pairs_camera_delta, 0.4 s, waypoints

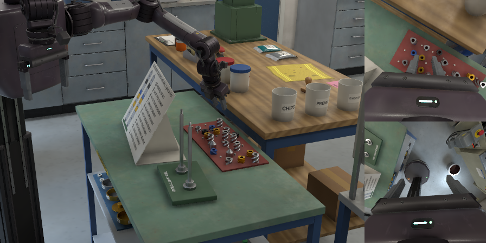R -342 -84 1331, 0 92 40, -58 33 -75, 110. L 150 -66 2103, 27 65 71, 73 35 -59, 34. Base. Camera 924, 0 -92 -40

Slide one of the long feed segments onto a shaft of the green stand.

R: position x=+0 y=+1 z=+0 rotation rx=+0.0 ry=+0.0 rz=+0.0 | L: position x=+9 y=+7 z=+89 rotation rx=+8.5 ry=-17.8 rz=-17.5 | base forward=+0 left=+0 turn_left=+0.0
